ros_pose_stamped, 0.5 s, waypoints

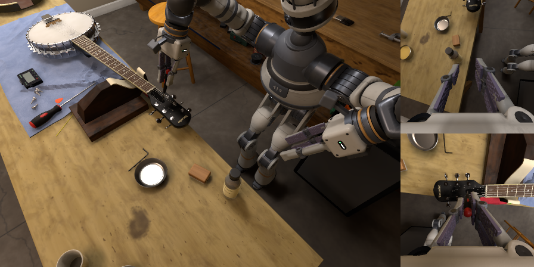R 502 -154 176, 26 -9 -96, 13 -98 12, 13. L 443 265 222, 25 -50 -83, -96 -21 -17, 35. Camera 780 349 670, -37 -45 -81, -77 63 0
right_pose: {position: {x: 0.5022, y: -0.1543, z: 0.1759}, orientation: {x: 0.988, y: 0.074, z: 0.127, w: 0.053}}
right_gripper: {position: 0.0128}
left_pose: {position: {x: 0.4432, y: 0.2651, z: 0.2225}, orientation: {x: 0.731, y: -0.617, z: 0.269, w: 0.113}}
left_gripper: {position: 0.0347}

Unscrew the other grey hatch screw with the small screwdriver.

right_pose: {position: {x: 0.5081, y: -0.1528, z: 0.1761}, orientation: {x: 0.988, y: 0.074, z: 0.128, w: 0.053}}
right_gripper: {position: 0.0000}
left_pose: {position: {x: 0.4434, y: 0.2653, z: 0.2223}, orientation: {x: 0.731, y: -0.617, z: 0.269, w: 0.113}}
